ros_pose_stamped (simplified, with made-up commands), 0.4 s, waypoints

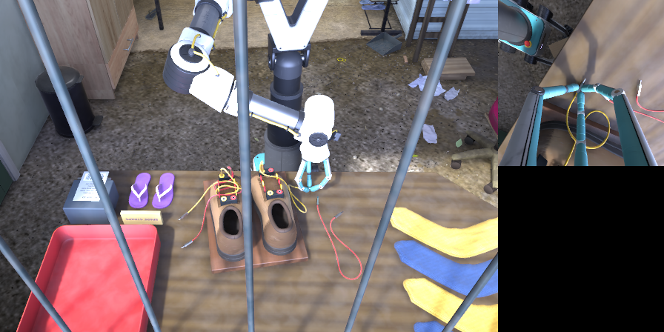R 442 -14 812, 0 0 -100, 100 -4 0, 7, tips 0 -12 200, 5 4 200, -9 5 199. Base. Camera 1298 -304 1835, -69 8 -72, 14 99 -2
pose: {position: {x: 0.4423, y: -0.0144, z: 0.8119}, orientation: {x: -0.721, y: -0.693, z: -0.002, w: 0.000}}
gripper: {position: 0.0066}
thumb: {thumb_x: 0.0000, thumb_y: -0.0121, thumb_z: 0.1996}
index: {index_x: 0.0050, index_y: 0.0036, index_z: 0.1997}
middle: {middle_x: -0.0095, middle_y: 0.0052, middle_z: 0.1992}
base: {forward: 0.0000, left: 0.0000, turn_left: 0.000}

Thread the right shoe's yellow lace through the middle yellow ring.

pose: {position: {x: 0.4416, y: -0.0160, z: 0.8159}, orientation: {x: -0.721, y: -0.693, z: 0.000, w: -0.001}}
gripper: {position: 0.0000}
thumb: {thumb_x: 0.0000, thumb_y: -0.0042, thumb_z: 0.1966}
index: {index_x: -0.0028, index_y: -0.0014, index_z: 0.1957}
middle: {middle_x: -0.0012, middle_y: 0.0006, middle_z: 0.1954}
base: {forward: -0.0001, left: 0.0000, turn_left: 0.000}
